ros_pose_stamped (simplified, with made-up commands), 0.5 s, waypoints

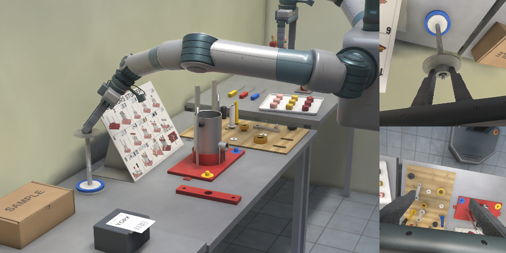R 423 -307 386, 0 0 -100, 0 100 0, 128. L 893 370 219, 55 29 -79, -46 89 0, 33. Camera -261 1982 884, 41 -85 -32, -90 -43 0
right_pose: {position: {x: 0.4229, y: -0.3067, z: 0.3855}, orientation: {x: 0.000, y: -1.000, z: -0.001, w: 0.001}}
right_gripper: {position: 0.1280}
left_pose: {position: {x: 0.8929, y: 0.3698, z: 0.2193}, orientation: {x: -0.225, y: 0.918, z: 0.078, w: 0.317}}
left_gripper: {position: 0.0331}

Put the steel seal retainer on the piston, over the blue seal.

right_pose: {position: {x: 0.4229, y: -0.3069, z: 0.3854}, orientation: {x: 0.000, y: -1.000, z: -0.001, w: 0.000}}
left_pose: {position: {x: 0.8927, y: 0.3699, z: 0.0865}, orientation: {x: -0.221, y: 0.919, z: 0.077, w: 0.317}}
left_gripper: {position: 0.0231}
